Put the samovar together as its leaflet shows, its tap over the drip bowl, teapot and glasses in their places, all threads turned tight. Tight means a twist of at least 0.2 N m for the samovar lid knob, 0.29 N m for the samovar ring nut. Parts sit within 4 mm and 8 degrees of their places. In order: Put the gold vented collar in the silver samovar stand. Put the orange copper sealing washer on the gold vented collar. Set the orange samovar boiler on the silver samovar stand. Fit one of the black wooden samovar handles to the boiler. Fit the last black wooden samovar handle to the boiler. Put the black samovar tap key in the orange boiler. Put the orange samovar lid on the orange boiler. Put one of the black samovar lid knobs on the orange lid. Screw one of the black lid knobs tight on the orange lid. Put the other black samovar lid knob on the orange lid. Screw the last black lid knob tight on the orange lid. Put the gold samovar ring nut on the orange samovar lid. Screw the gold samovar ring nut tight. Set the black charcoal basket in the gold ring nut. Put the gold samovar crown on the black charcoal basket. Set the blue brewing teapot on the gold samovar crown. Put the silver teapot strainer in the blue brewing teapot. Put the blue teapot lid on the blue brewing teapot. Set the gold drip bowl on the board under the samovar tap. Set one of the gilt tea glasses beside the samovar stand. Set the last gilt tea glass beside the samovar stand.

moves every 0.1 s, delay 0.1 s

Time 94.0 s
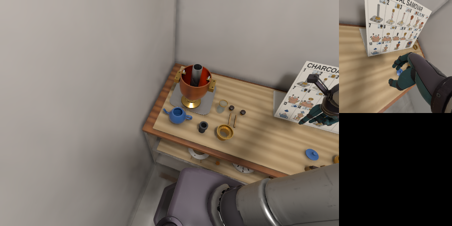C559 R647641327486599495593515533036t515521624i523572625m506572625r490541566l479539560e586533261

R559518450500523496500
R558519449500522496500
R558520450500521497500
R558521450500520497500
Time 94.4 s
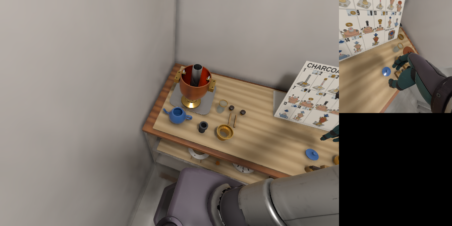C559 R668647311489599499599511507036t515521624i523572625m506572625r490541566l479539560e594537261

R558522450500519497500e534523500
R557523450500517497500e535525498
R556524451500516497500e536528496
R552524454500514497500e534529495
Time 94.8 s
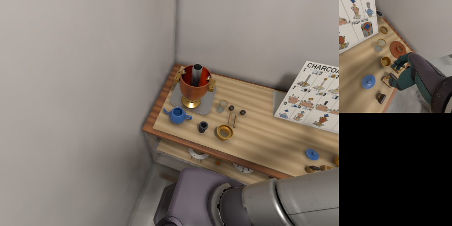C559 R688654294492600501598508484036t515521624i523572625m506572625r490541566l479539560e605544262

R547523459500511497500
R537522467500508498500
R526519476500506498500
R514513486
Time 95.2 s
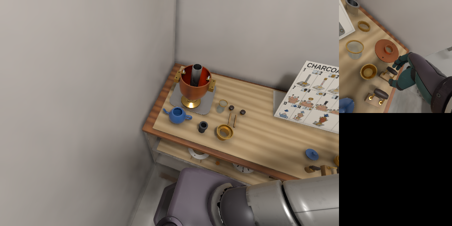C559 R705663281494600502595506471036t515521624i523572625m506572625r490541566l479539560e616554260

hold
R501501498
hold
hold
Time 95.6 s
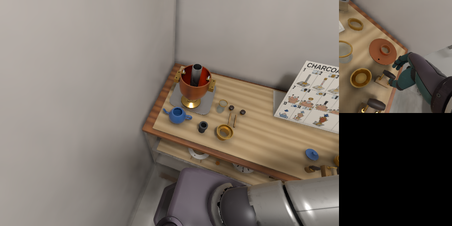C559 R709666277495600502594505468036t515521624i523572625m506572625r490541566l479539560e619558260

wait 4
R497499501
hold
hold
hold
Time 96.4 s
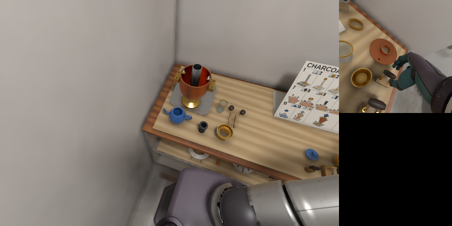C559 R708666278495600502595505468036t515521624i523572625m506572625r490541566l479539560e619557260

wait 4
R499503499499501500500
R500507498
R500513498
R500516498
R499516499
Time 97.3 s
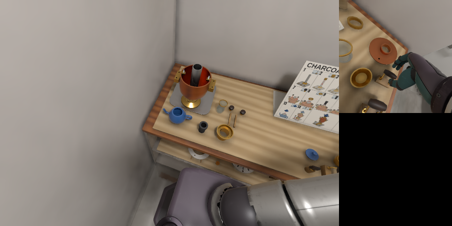C559 R709668277495600501594505467036t515521624i523572625m506572625r490541566l479539560e619559261

R498513500
R498508500500500500500
hold
hold
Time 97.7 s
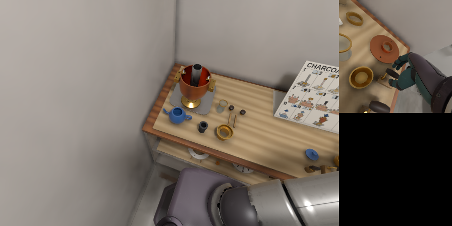C559 R709673277495600501594505467036t515521624i523572625m506572625r490541566l479539560e621561263

R499499499
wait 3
Rt500505500i500495500m500496500
hold
Rt500505500i500495500m500495500
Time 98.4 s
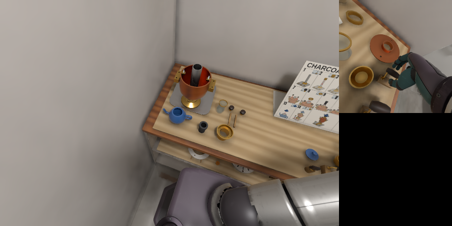C559 R709674277495600501594505467035t515522624i523572625m506572625r490541566l479539560e621561263

Rt500504500i500495500m500495500
Rt500504500i500495500
Rt500504500i500495500m500495500
Rt500504500i500495500m500495500
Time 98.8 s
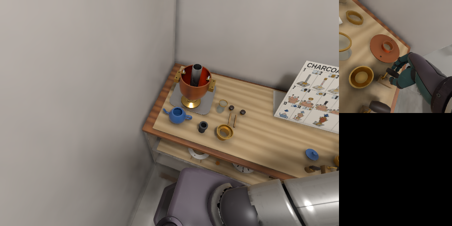C559 R709674277495600501594505467022t515528624i523565625m506566625r490541566l479539560e621561263

Rt499504500i500495500
Rt499499500i500500499m500498500
Rt501510497i499495498m500496498r500500499l500500499
Rt502521492i498490496m500492496r500500497l500500497
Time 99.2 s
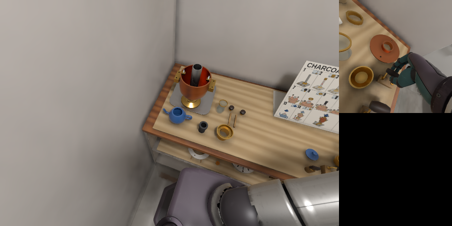C559 R709674277495600501594505467017t515529625i524561626m506562625r490541566l479539560e621561263

Rt503529488i498486495m499488494l501500497
R499496500t503527489r500500497
R499492500i498486495r500500497l501501497
R499487499
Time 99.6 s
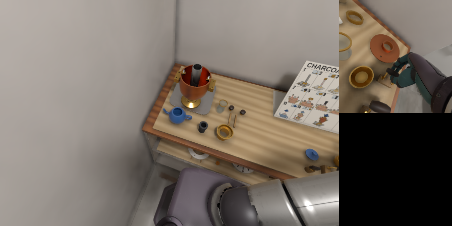C559 R709674277495600501594505467014t515532624i524561625m506561625r490540563l479539557e621561263

R499482499r500500497
R499480499r500500497l500500498
R499481500
R499486499r500501497l500500498
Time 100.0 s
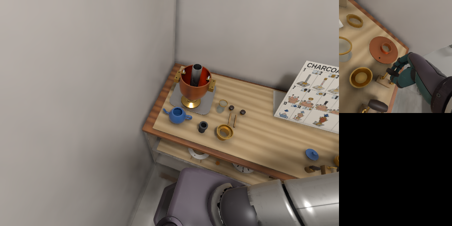C559 R709669277495600501594505467014t515532624i524561625m506561625r490540560l479540554e619559262

hold
hold
Rr499501499l500501499
hold
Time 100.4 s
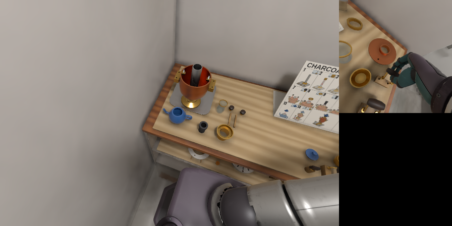C559 R709666277495600501594505467014t515532624i524561625m506561625r490542557l479541552e618557261

hold
Rm500488494r500501499l500501499
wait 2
R493490504e495493497
R487480509
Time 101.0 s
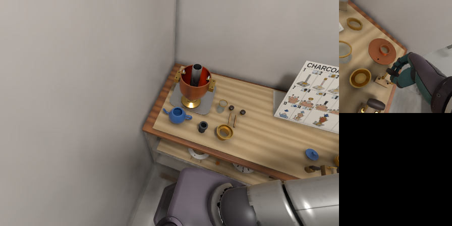C559 R709666277495600501594505467014t516532624i524561625m507561625r490543556l478542551e618557261

R474468517
R463463526
R450463534
R443465539e456467511
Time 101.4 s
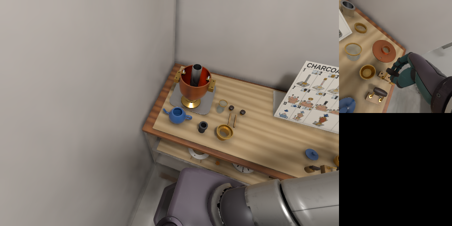C559 R700656283495600501594505467014t516532624i524561625m507561625r490543556l478542551e612551262

R437470542e455470510
R435473543e456474509
R433477544e457477509
R433480545e460480507
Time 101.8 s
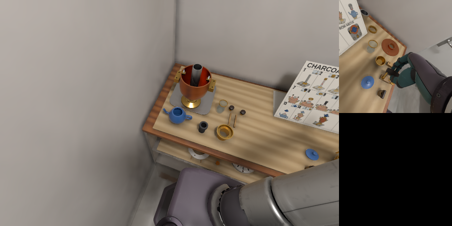C559 R679646297496600502594505467014t516532624i524561625m507561625r490543556l478542551e597540265

R433483545500499500500
R433485545
R432486545
R432487545
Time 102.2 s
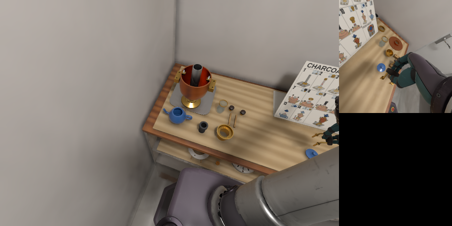C559 R657640312496600502594504468014t516532624i524561625m507561625r490543556l478542551e584534268

R432488545
R432489544e482496505
R432488544e486498507
R433487545e488499509
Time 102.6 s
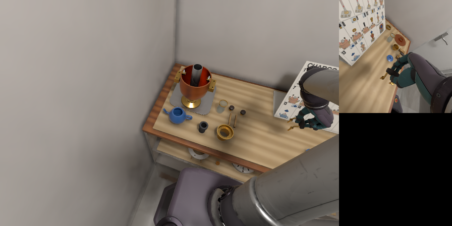C559 R634637327496600501594504468014t516532624i524561625m507561624r490543556l478542551e575531270

R433486546501499500500e490501513
R433486545
R433487545
R433487545
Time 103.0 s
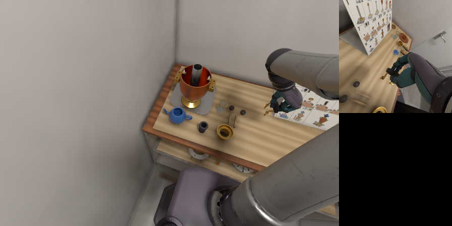C559 R611632342497600502595504468014t516532624i524561625m507561624r490543556l478542551e571531273

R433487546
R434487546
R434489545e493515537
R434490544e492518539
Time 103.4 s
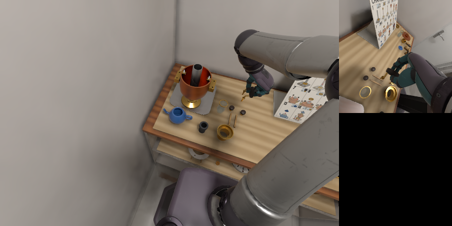C559 R589628358496600502595504468014t516532624i524561625m507561624r490543556l478542551e569534283

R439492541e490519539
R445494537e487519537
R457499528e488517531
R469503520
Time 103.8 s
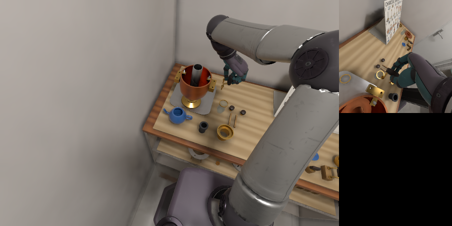C559 R568625371496600502595504468014t516532624i524561625m507561624r490543556l478542551e565540295

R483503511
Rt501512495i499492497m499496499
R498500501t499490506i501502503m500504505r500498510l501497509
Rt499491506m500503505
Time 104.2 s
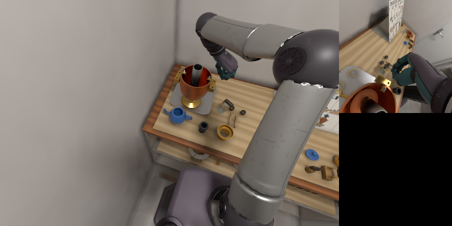C559 R562626375496600502595504468000t516547619i523554623m506552621r490543556l478542551e563544301

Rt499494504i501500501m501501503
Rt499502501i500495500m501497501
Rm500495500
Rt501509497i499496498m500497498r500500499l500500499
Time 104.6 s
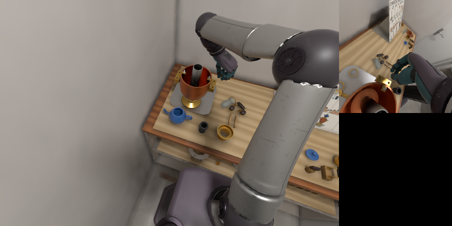C559 R562626376496600502595504468000t515541624i524553626m507553625r490541566l479539560e562544301

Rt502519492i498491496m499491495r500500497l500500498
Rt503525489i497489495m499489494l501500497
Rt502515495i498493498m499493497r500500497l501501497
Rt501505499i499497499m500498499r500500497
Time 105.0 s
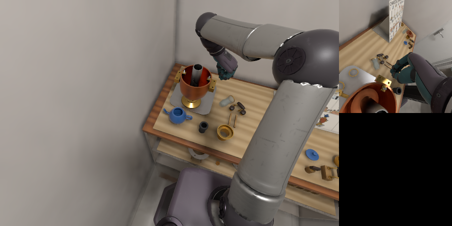C559 R562626376496600502595504468000t515546623i524551625m506551624r490541563l479539557e563544301

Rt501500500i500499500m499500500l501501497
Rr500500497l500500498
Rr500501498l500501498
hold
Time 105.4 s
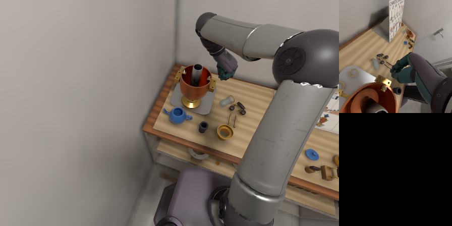C559 R562626376496600502595504468000t515544624i524552626m506552625r490541560l479540554e563544301

Rr500501500l500501500
Rl500500501
Rr500500501
Rt501501499i500501500m500498499
Rt500491502i501512503m500495497
Rt500475504i499530504m500486477r500499502l500500501
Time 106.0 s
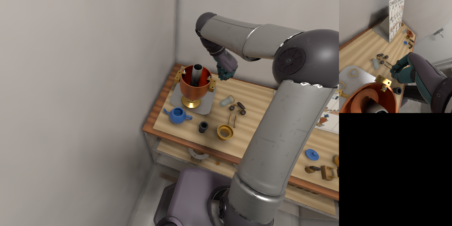C559 R562626376496600502595504468000t515544624i524552626m505552625r490541560l478540555e563544301

Rt498463503i494544500m500489460r500499503l501499502
Rt500460500i491540496m501497457r500499505l501498503
Rt501469496i493524495m501503474l500499504
Rt501478495i496512496l500500502
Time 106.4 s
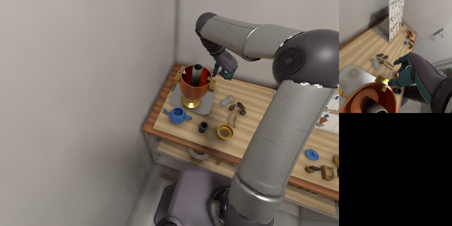C559 R562626376496600502595504468041t514510627i520594628m505539586r490540563l479539557e563544301

Rt500488497i498505498m500502496l500500502
hold
hold
hold
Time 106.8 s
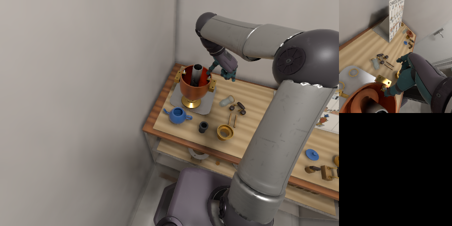C559 R562626376496600502595504468070t515488623i515602625m506543575r490540566l479539560e563544301

R500495499e500496501
R500487499e500489501
R500478499e500480500
R501470498e500474499
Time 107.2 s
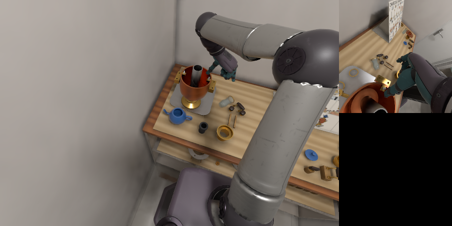C559 R562626376496600502595504468070t515488623i515603625m506543574r490540566l479539560e562545301

R501467498e499472499
R501468498e499473499
R501472499e500475501
R501474499e500475501
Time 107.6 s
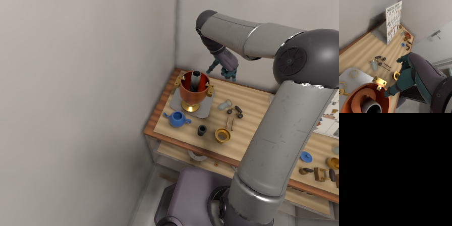C559 R562625375496600502595505468070t515488623i515603625m506543574r490540566l479539560e562544301

R501474499e500475501
R501475498e500475501
R500479498e501476503
Re501483503
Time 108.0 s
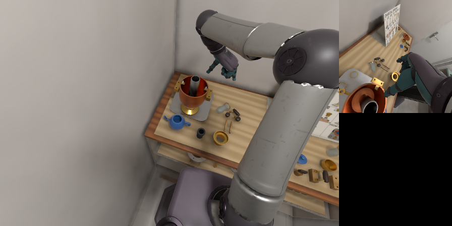C559 R562625375496600502595505468070t515488623i515603625m506543574r490540566l479539560e562544301

hold
hold
hold
hold
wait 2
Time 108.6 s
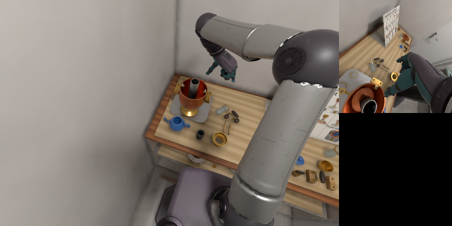C559 R562627375496600502595504468070t515488623i515603625m506543574r490540566l479539560e563544301

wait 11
B500498500
B500489500
B500475500
B500460501
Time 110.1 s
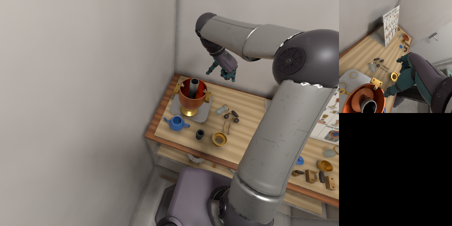C559 R562627375496600502595504468070t515488623i515603625m506543574r490540566l479539560e564544301

B500449501
B499441501
B499439501
B499441501
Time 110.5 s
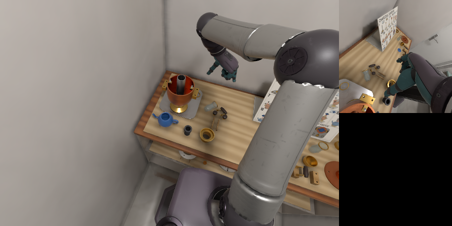C559 R563626375496600502595505468070t515488623i515603625m506543574r490540566l479539560e563544301

B500447501
B500457500
B500469500
B500484500
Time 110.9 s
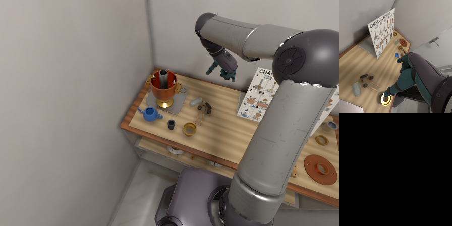C559 R561627376496600502595505468070t515488623i515603625m506543574r490540566l479539560e561544302

hold
hold
hold
hold
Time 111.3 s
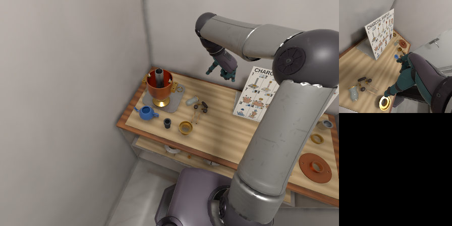C559 R562627375496600502595505468070t515488623i515603625m506543574r490540566l479539560e563544301

hold
hold
hold
hold
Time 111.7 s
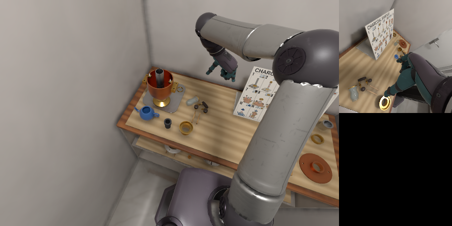C559 R562627375496600502595505468070t515488623i515603625m506543574r490540566l479539560e562544301

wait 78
R498503488t500515501i500489500
R496508478501498500500t500516501i500488500
R496518470502490499500t500514500i500488500
R499527470504480499500t500501500i500499500
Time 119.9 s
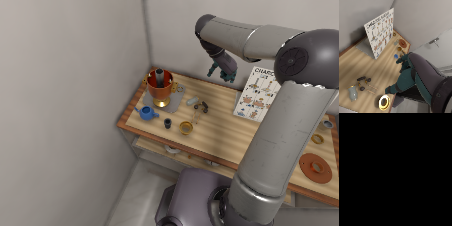C559 R561628373496600502595505469054t515499625i515593626m506543574r490540566l479539560e562543299

R505534480507469499500t500510500i500489500m500500499r500500499l500500499
R510536492508462499500t500503500i500498500m501500500r500500501l500501500
R513533502509458500500t500514500i500489500m500500499r500500499l500500499e510491480
R512530508510457500500t500499500i500502500m500500501r500500501l500500501e513494484
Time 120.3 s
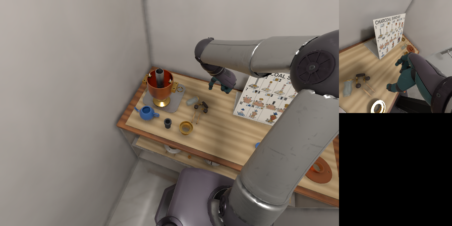C559 R562638366496600508600504498040t515508624i515584625m506543574r490540565l479539559e563537291

R511527510510456502500
R510526511510456503500
R509525512509456504500
R508524513509457505500
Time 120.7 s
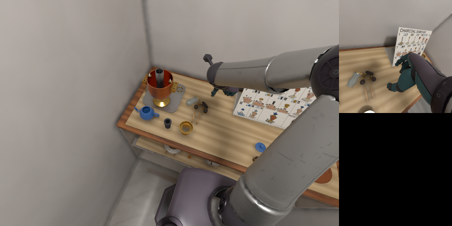C559 R566648370489598515588503547041t515508624i515586625m506543575r490540566l478539560e567536286

R507524512507457507500e536513506
R507525512506458508500m500500499e560524507
R507525512505457509500
R508524515505457509500
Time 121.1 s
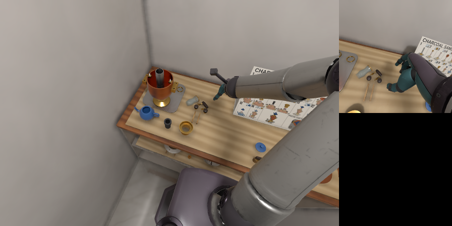C559 R567657375475596513554502584042t515507624i515586625m506543575r490540566l478539560e578539288

R508523517505457509500
R507525519504457510500e549549522
R506528521503457510500e532552534
R506533522501458510500e514555547
